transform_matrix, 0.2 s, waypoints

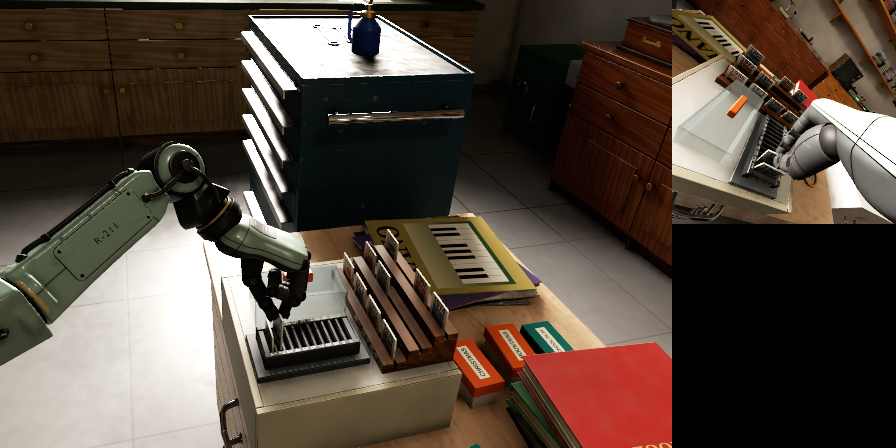R 484 282 208, 8 -13 -99, 100 -1 8, 0, tips 20 46 148, 22 63 150, 8 54 76, -13 52 68. Base. Camera 416 -412 771, 17 84 -51, 98 -16 7
matrix: 0.021 0.997 0.076 0.484 0.991 -0.011 -0.130 0.282 -0.129 0.078 -0.989 0.208; gripper: 0.000; thumb: 0.020 0.046 0.148; index: 0.022 0.063 0.150; middle: 0.008 0.054 0.076; ring: -0.013 0.052 0.068
base: 0.000 0.000 0.000

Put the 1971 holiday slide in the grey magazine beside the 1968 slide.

matrix: 0.029 0.997 0.066 0.485 0.999 -0.027 -0.037 0.278 -0.035 0.067 -0.997 0.203; thumb: 0.020 0.055 0.145; index: 0.024 0.053 0.147; middle: 0.008 0.053 0.076
